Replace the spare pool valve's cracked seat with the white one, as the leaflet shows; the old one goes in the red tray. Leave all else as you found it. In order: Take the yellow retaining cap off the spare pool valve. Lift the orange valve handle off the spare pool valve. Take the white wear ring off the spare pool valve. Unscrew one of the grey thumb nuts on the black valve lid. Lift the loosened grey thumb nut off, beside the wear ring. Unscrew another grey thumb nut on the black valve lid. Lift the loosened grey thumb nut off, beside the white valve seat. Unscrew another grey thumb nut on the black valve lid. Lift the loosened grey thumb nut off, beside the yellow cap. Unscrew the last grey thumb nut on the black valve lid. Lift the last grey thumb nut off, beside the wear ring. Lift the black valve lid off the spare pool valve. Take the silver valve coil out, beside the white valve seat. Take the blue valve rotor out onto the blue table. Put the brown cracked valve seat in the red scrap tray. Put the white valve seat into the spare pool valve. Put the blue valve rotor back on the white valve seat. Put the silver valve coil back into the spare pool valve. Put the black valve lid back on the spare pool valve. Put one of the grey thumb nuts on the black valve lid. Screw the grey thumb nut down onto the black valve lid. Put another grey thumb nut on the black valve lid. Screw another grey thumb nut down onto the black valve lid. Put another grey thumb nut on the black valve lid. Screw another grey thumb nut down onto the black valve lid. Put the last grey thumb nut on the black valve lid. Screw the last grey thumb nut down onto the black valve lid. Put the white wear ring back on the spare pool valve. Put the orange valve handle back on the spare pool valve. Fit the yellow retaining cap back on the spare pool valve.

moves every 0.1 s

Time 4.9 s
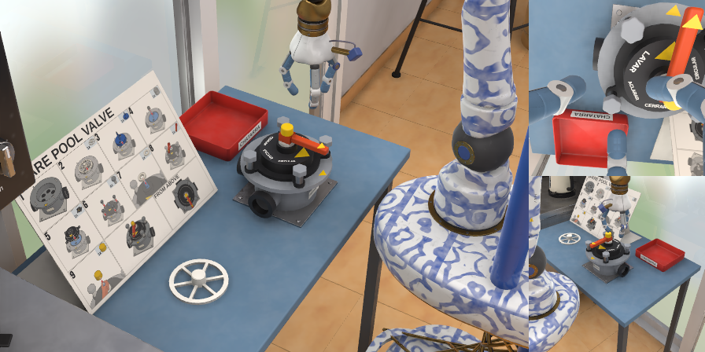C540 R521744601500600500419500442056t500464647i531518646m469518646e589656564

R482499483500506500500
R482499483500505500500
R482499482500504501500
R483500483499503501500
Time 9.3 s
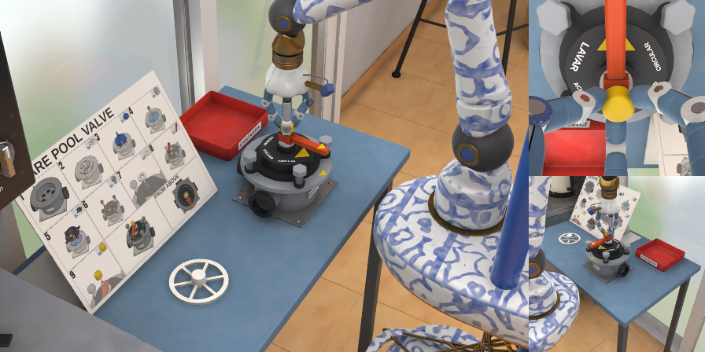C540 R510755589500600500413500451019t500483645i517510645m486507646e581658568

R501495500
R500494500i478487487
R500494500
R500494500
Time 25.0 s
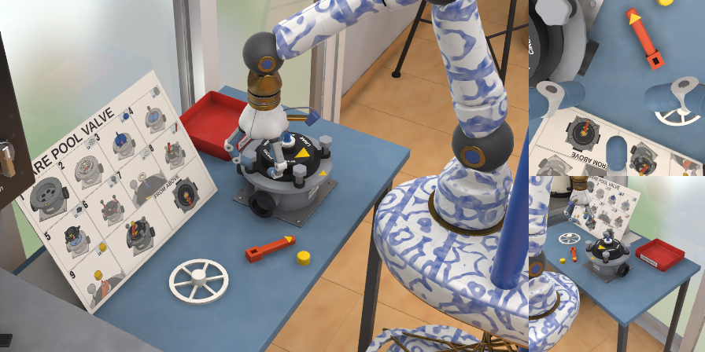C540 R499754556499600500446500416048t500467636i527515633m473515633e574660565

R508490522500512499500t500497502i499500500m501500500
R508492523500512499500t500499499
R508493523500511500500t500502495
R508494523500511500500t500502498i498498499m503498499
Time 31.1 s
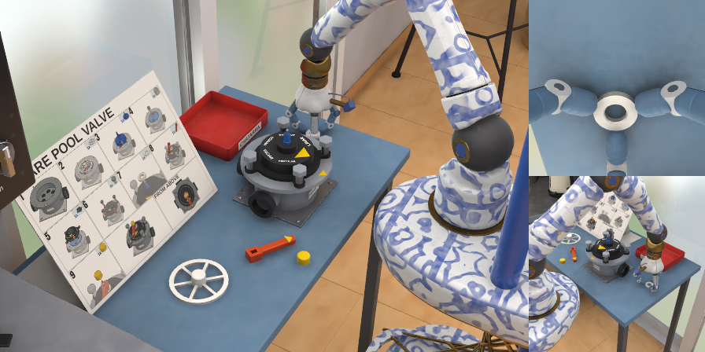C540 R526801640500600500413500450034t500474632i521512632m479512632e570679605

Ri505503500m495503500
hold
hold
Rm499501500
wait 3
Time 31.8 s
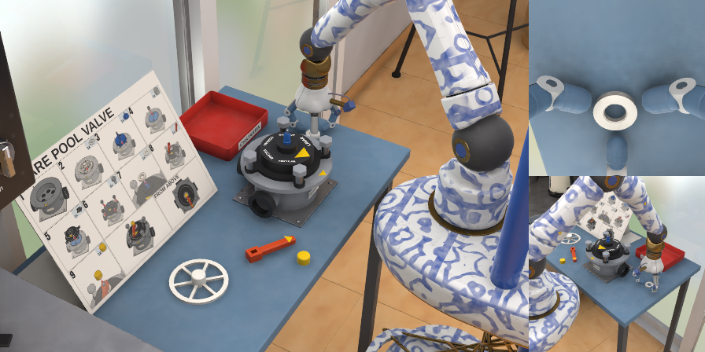C540 R526801640500600500413500450044t500470632i526515632m474515633e570678605

R500492500t500502500i499499500m501499500
R500483500500501500500t500504499i496497498m504497498
R500477498500506500500t500502500i499499500m501499500
R500476497500513500500t500503499i497498499m503498499
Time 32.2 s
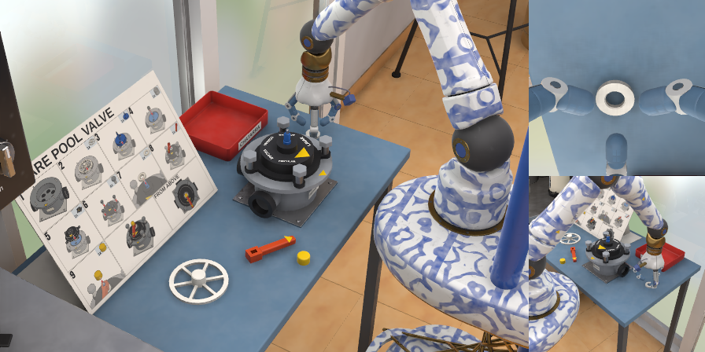C540 R526795640500600500412500453038t500473632i523513632m476513632e572675602

R500476495500523500500t500500501i500501501m500501501
R500476493500534500500t500499501
R501477490500543500500i501501501m499501501
R501478487500549500500
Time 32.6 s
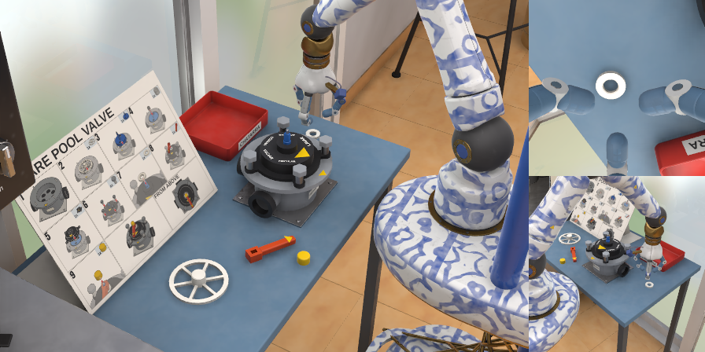C540 R527784637500600501400500500038t500473633i523514632m477514633e573669594

R501479485500552500500
R501480484500553500500
R501482483500553500500
R501483481499553500500
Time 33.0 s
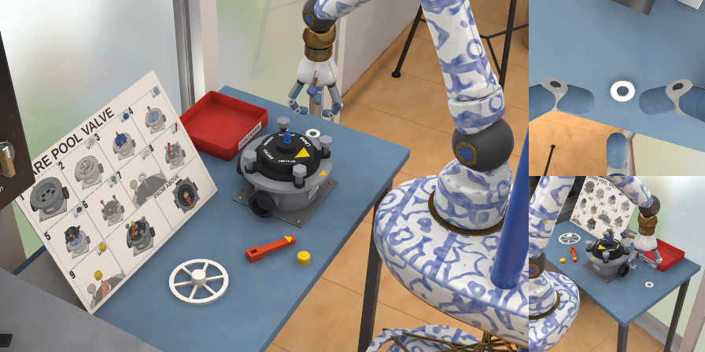C540 R527776630500600501430499571039t500472633i523514633m476514633e573664583

R501485480499553500500
R502486479500553500500
R502487478500553500500
R502488478500553500500
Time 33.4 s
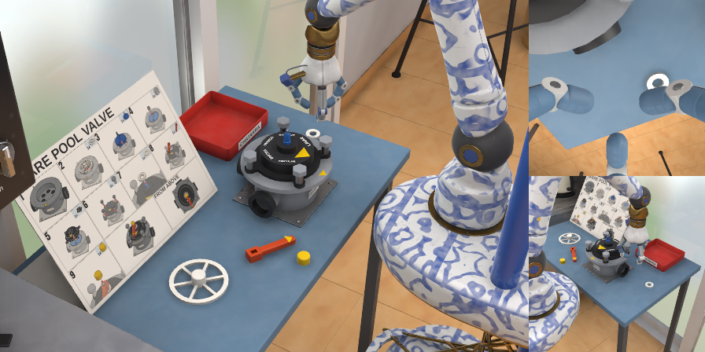C540 R528769621500600500502500600039t500472633i523514633m476514633e576660574

R501489478500553500500
R501490477500553500500
R502491476500554500500
R502492476500553500500
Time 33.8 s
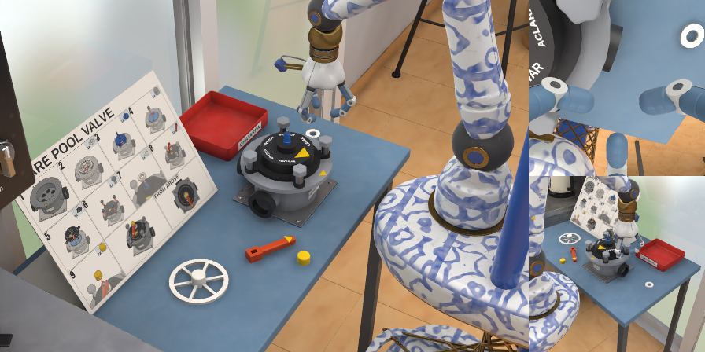C540 R529765611500600501574500568039t500472633i523514633m476514633e581658566

R501493476500552500500
R502493476499549500500
R502494476499541500500
R502497476500532500500
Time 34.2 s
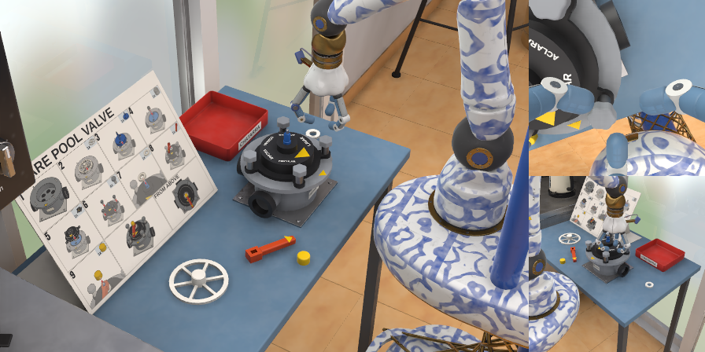C540 R530762600500600500600500503039t500472633i523514633m476514633e588656562

R501500480500521500500
R500503486500511500500
R500510493499505500500
R500517498
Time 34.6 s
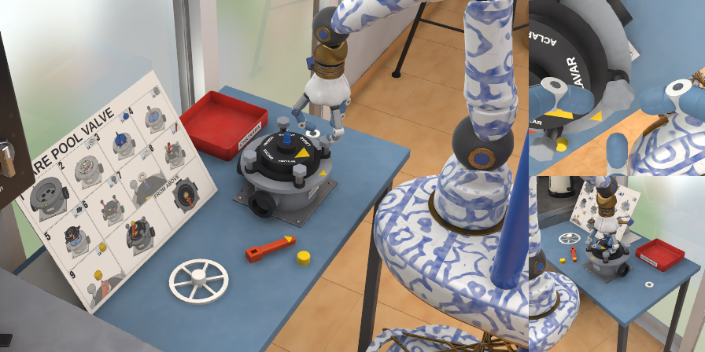C540 R530764593500600500598500481039t500472633i523514633m476514633e589655560

R500518501
R500514501
R501508500
hold
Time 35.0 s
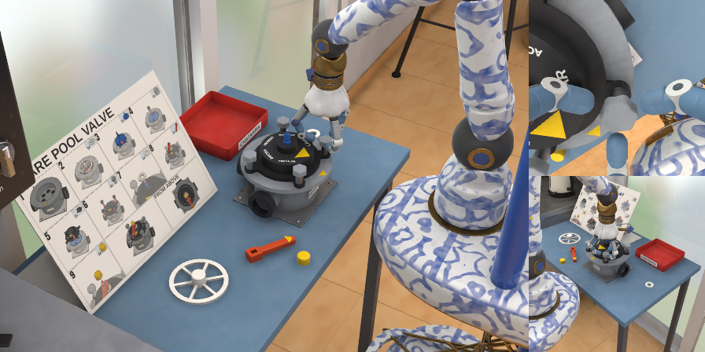C540 R530770594500600500598500481039t500472633i523514633m476514633e585656561

hold
hold
R501500500500499499500t500504500i498498500m502498500
R501499499t500506500i496497500m504497500
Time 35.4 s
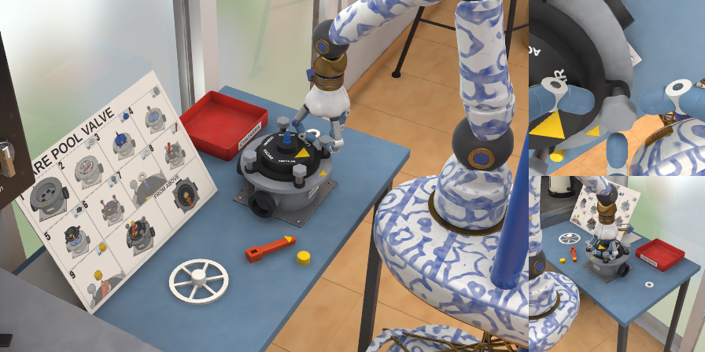C540 R531770594500600500598500482038t500473633i523514633m476514633e585656561

Ri496497500m504497500
Rt500504500i495498500m505498500
R500500500500501501500t500503500i495498500m505498500
Rt500503500i495498500m505498500
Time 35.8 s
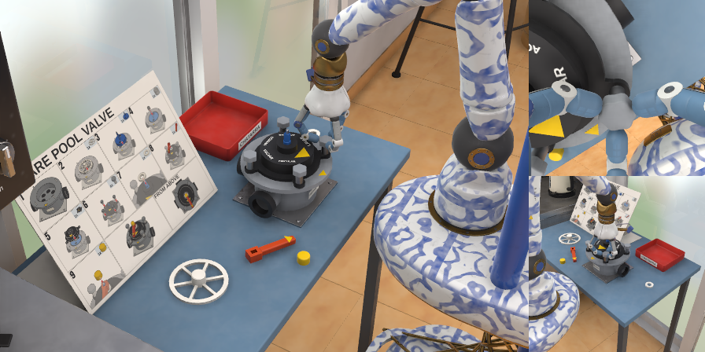C540 R531770593500600500598500482026t500479633i518511633m482511633e586656561

Rt500499499i499499499m501499499
R500500500500496499500t500502498i495497497m504497497
R500500500500476500500t500505496i491495494m508495494
R500500500500454500500t500506496i490494494m509495494
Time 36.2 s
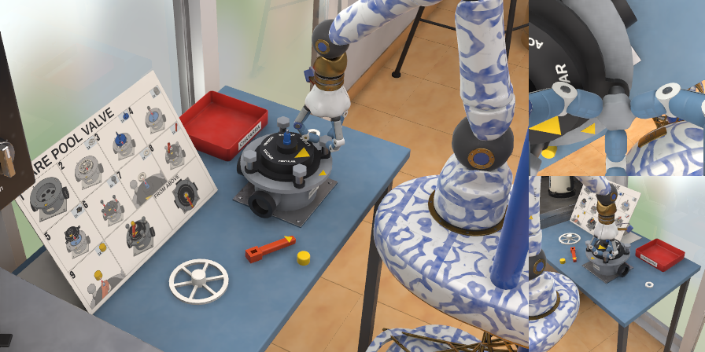C540 R531770593500600500600500496024t500480632i517510633m483509632e586656561

R500500500500444500500t500504497i493495495m508497495
R500499500500443500500t500505497i492494494m509496495
R500499500500442500500t500506497i491494494m510496494
R500499500500442500500
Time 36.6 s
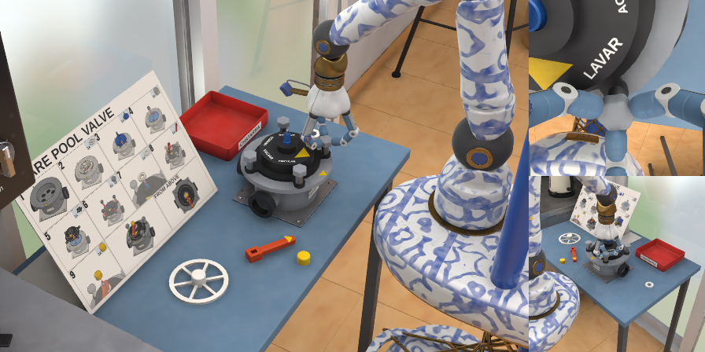C540 R531770593500600500569500573023t500480632i517510632m483509632e586656562

R500499499500442500500
R500499500500443500500m510495494
R500499500499443500500
R500499500499442500500
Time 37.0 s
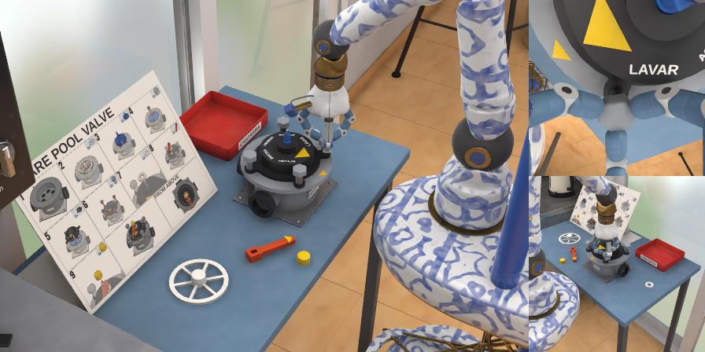C540 R531770593500600500489500599023t500480632i517510632m483509632e586656562

R500499499500442500500i490493493
R500499499500443500500
R500499499500442500500
R500499499500443500500
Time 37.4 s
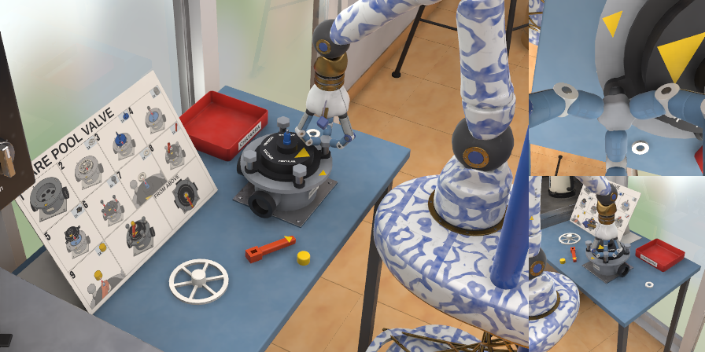C540 R531770593500600500416500555023t500480632i517510632m483509632e587656563

R500499499500442500500
R500499500500443499500
R500499500500443499500
R501499500500443500500
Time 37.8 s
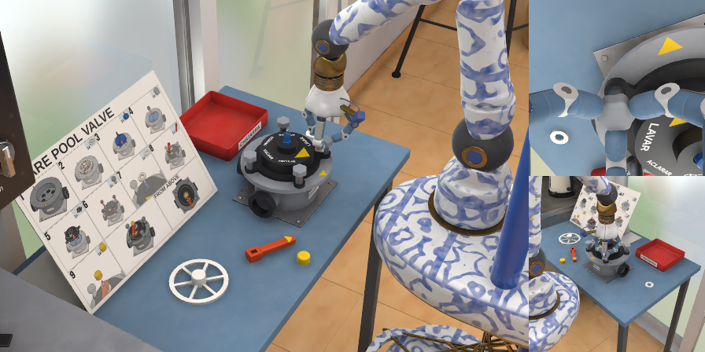C540 R531770593500600500404500471023t500480632i517510632m483509632e586656563

R501499499500443500500
R501499500500442500500
R500499500500442500500
R500499500500443500500
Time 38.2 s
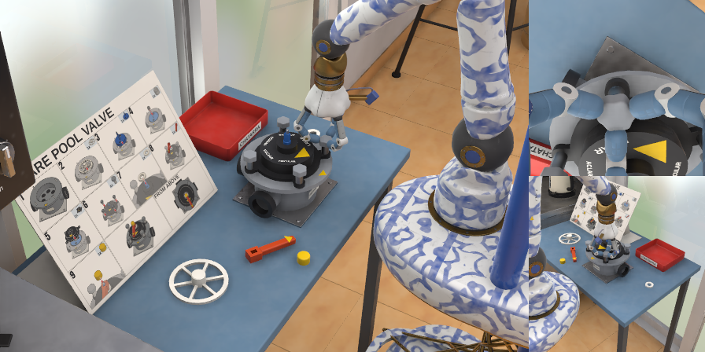C540 R531770593500600500460500408023t500480632i517510632m483509632e587656563

R500499500500443500500
R500499500500442500500
R501499500500442500500
R500499500500447500500
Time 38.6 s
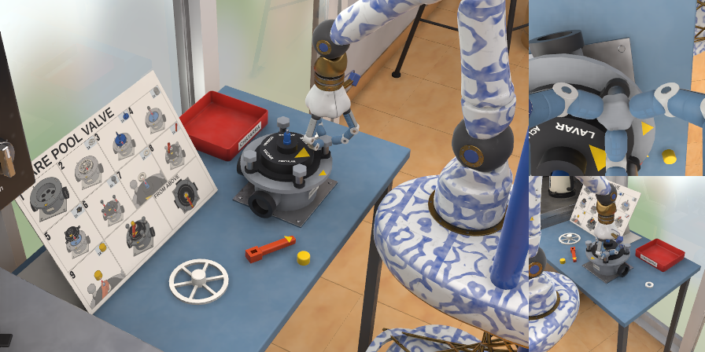C540 R531770593500600500545500411023t500480632i517509632m483509632e587656564

R500499500500467500500
hold
Rt500505497i492494494m509497495
Rt500503498i493495495m507498496
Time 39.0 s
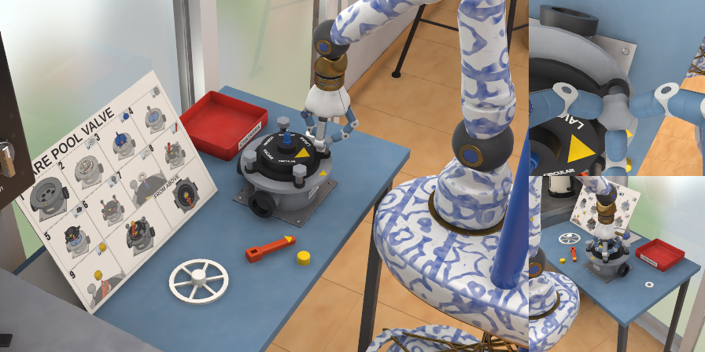C540 R531770593500600500569500427023t500480632i517509632m483509632e587656564

hold
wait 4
Rt500502499i496498498m503499498
R500499500500501500500t500499500i499500500m501500500
Ri501500500m499500500
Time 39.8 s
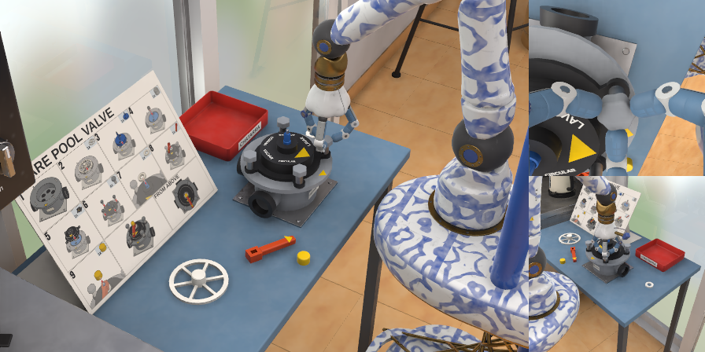C540 R531770593500600500568500426025t500478632i518510633m483510632e587656564

R500499500500505500500t500498500i501501500m499501500
R500500500500525500500t500498500i502501500m498501500
R500500500500546500500t500497500m498501500
R500500500500555500500i502501500m497501500
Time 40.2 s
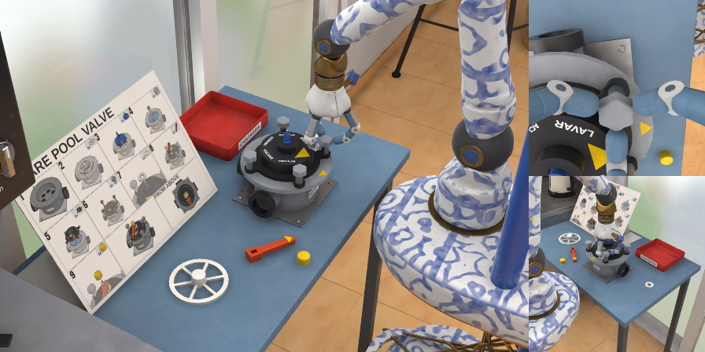C540 R531770593500600500528500404030t500476632i520511633m480511633e587656563

R500500500500557500500i502501500m498501500
R500500500500558500500i502501500m498501500
R500500500500558500500i501501500m499501500
R500499500500557500500
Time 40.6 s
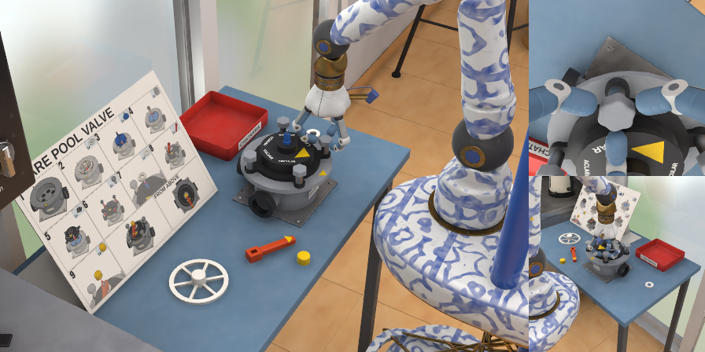C540 R531770593500600500444500417034t500475632i522512633m478512633e587656563

R500499500500557500500
R500500500500557500500
R500500500500557500500
R500500500500557500500
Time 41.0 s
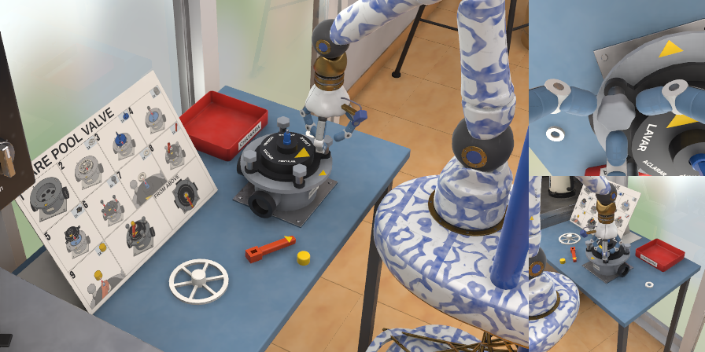C540 R531770593500600500401500489034t500475632i522512633m478512633e587656563

R500500500500558500500
R500500500500557500500
R500500501500557501500
R500500500500557501500
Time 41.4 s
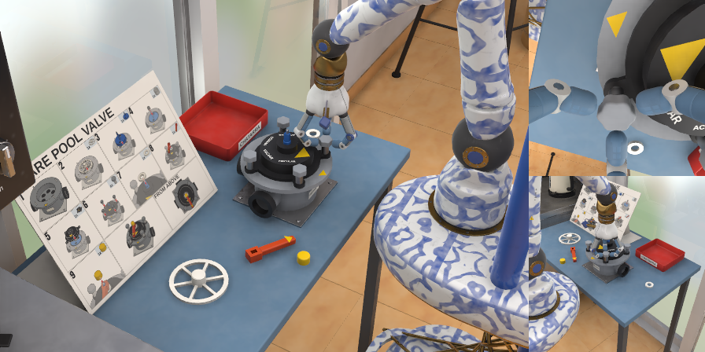C540 R531770593500600500427500568034t500475632i522512633m478512633e587656563

R500499500500558500500
R500499500500557500500
R500500500500557500500
R501500500500557500500
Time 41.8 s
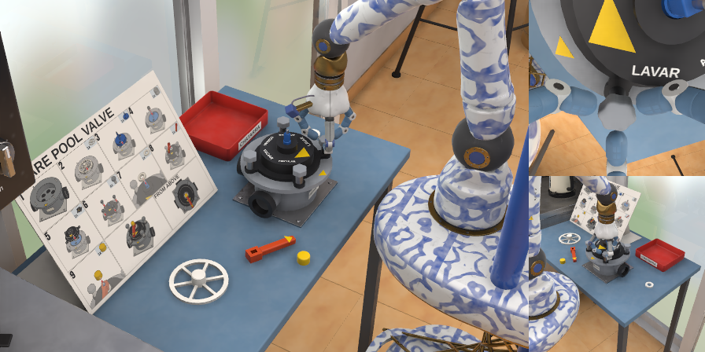C540 R531770593500600500505500600034t500475632i522512633m478512633e586656562

R500500500500557500500
R500500500500556500500
R500500500500557500500
R500500500501557500500
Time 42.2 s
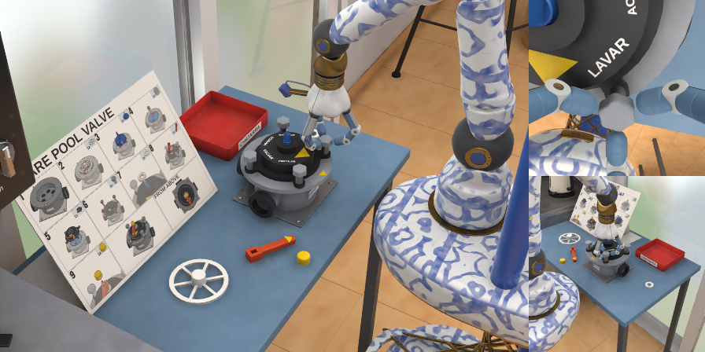C540 R531770593500600500579500562034t500475632i522512633m478512633e586656562

R500499500501558500500
R500499500500558500500
R500500500500554500500t500503501i497499500m503499500
R500500500500534500500t500505501i495498500m504498500
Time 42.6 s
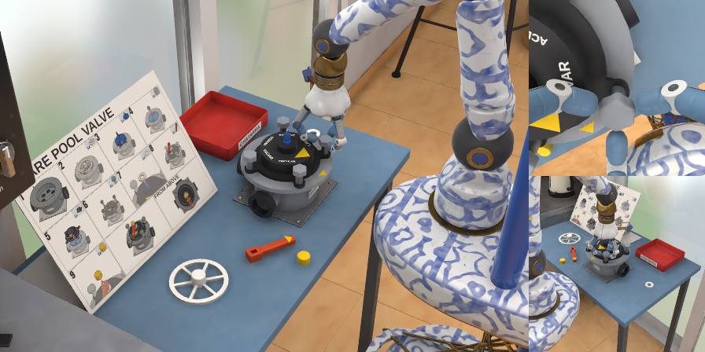C540 R531770593500600500599500486031t500476633i521512633m480512633e586656562

R500500500500512500500t500505500i495497500m504498500
R500500500500502500500t500504500i495497500m504497500
R500500500500496500500t500499499i499499499m501499499
R500500500500476500500t500502498i495497496m505497497
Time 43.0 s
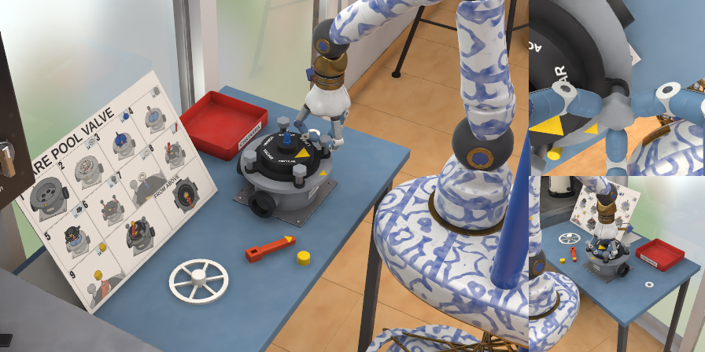C540 R531770593500600500599500488026t500478633i518511633m482510633e586656562

R500500500500454500500t500505496i491495493m509495494
R500500500500444500500t500508495i489493492m511495493
R500499500500443500500t500507496
R500499500500442500500
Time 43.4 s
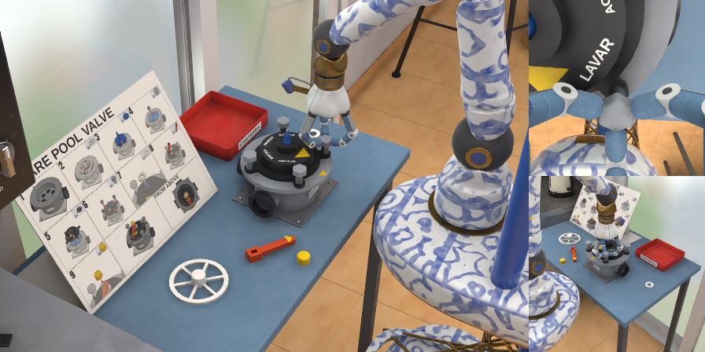C540 R531770593500600500576500565024t500480632i517510632m483509632e586656562

R500499500500442500500
R500499500500443500500
R500499500500442500500
R500499500500442500500
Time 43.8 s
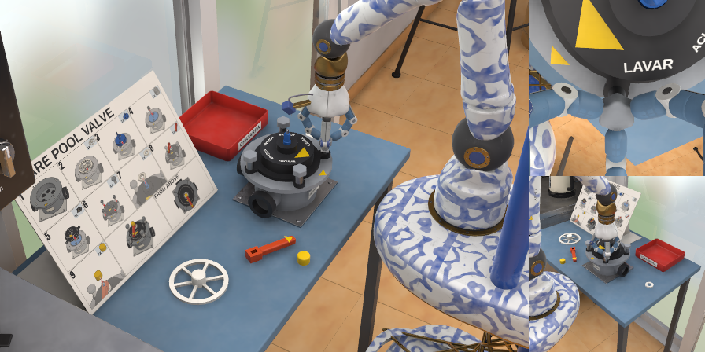C540 R531770593500600500499500600024t500480632i517510632m483509632e587656562

R500499499500442500500
R500499499500443499500
R500499500500442499500
R500499500499442500500
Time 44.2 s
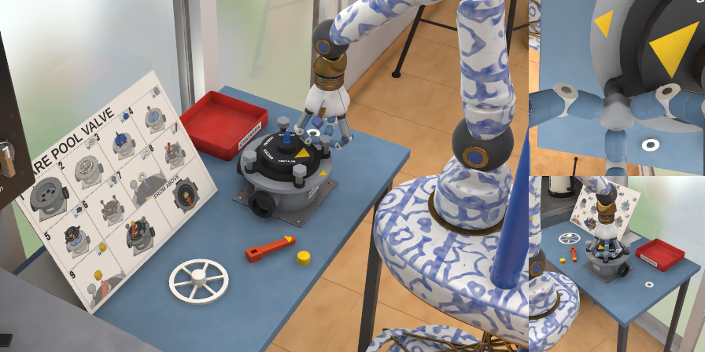C540 R531770593500600500423500564024t500480632i517511632m483509632e587656563

R500499500499442500500
R500499499500442500500t500506497i490492494
R500499499500442500500
R500499500500443500500
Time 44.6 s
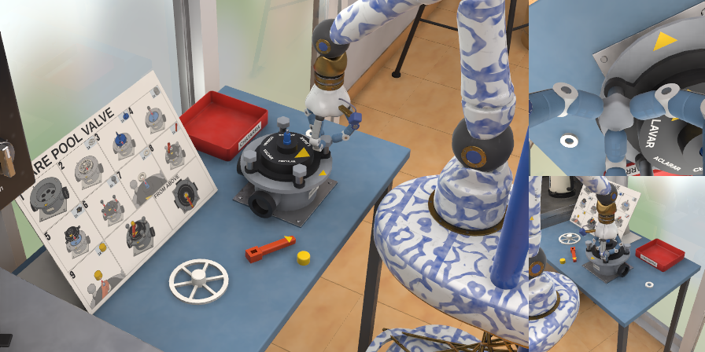C540 R531770593500600500402500482024t500480632i517510632m482509632e587656563

R500499500500443500500
R500499500500442500500
R501499500500442500500
R500499500500443500500
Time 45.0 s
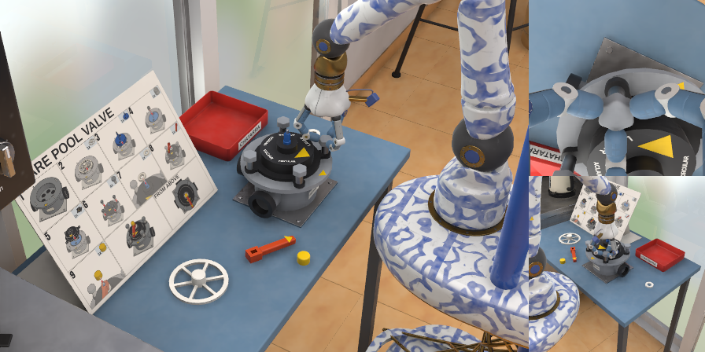C540 R531770593500600500450500413024t500480632i517510633m483509632e587656563

R500499500500443500500i491492493m511497494
R500499500500443500500
R500499500500443500500
R501499500500442500500
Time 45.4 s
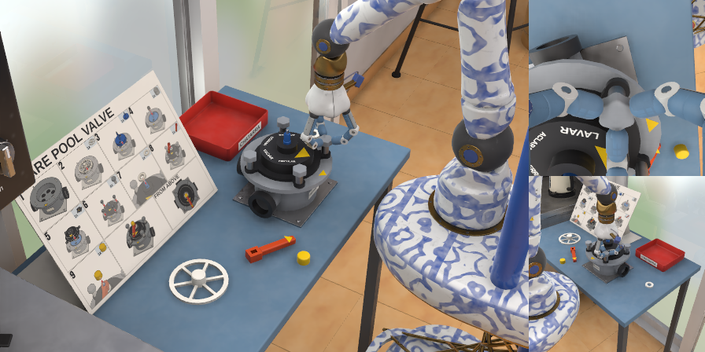C540 R531770593500600500534500406024t500480632i518509633m483510632e587656564

R500499500500446500500
R500499500500467500500
R500499500500488500500
hold
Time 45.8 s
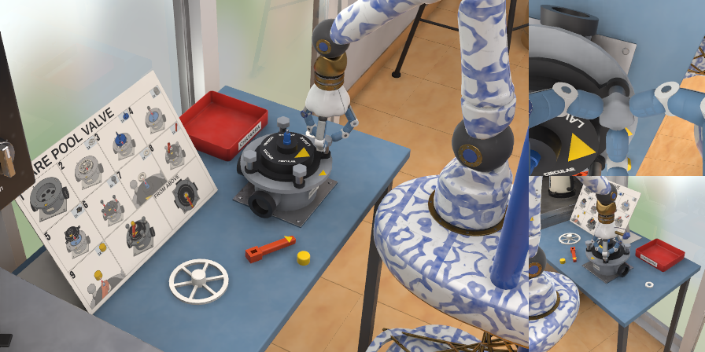C540 R531770593500600500569500428024t500480632i518509633m484510632e587656564

hold
R500499500500501500500t500505498i492495495m507496496
Rt500502499i497498498m503499498
R500500500500501500500t500499500i501500500m499500500
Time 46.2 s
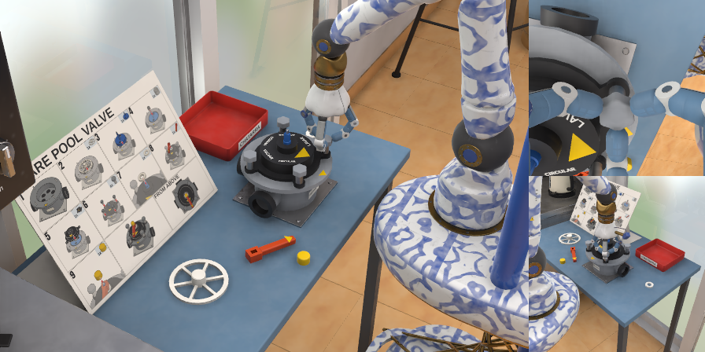C540 R531769593500600500568500427025t500479632i518510633m483510632e587656564

R500500500500506500500t500499500i501500500m499501500
R501500500500526500500t500498500i501501500m499501500
R500500500500547500500t500498500i501501500m498501500
R500500500500556500500t500496500i502502500m497501500
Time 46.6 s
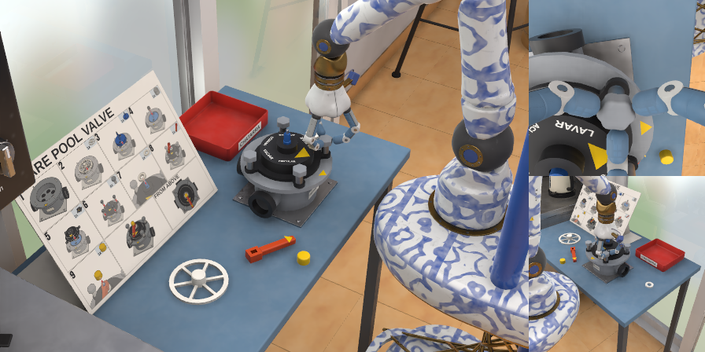C540 R531770593500600500527500404029t500477632i520511633m481511632e587656564

R500500501500559500500t500497500i503502500
R500499500500559500500t500499500m498501500
R500499500500558500500
R500500500500558500500
